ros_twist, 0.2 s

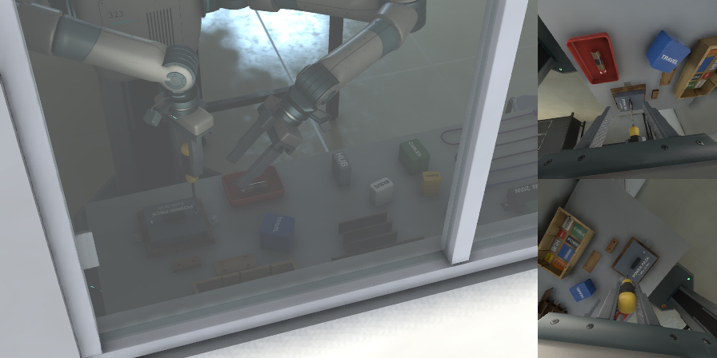R 561 15 183, -1 2 -100, -89 -46 0, 29. L 554 118 136, 0 -67 -75, 100 0 0, 70. Base. Camera 1875 -185 1446, -68 19 -70, 28 96 -1

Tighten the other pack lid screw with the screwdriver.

right_twist: {linear: {x: 0.002, y: 0.000, z: 0.025}, angular: {x: 0.01, y: 0.00, z: 0.68}}
right_gripper: {position: 0.000}
left_twist: {linear: {x: 0.000, y: 0.000, z: 0.000}, angular: {x: 0.00, y: 0.00, z: 0.00}}
left_gripper: {position: 0.070}
cmd_vel: {linear: {x: 0.000, y: 0.000}, angular: {z: 0.00}}
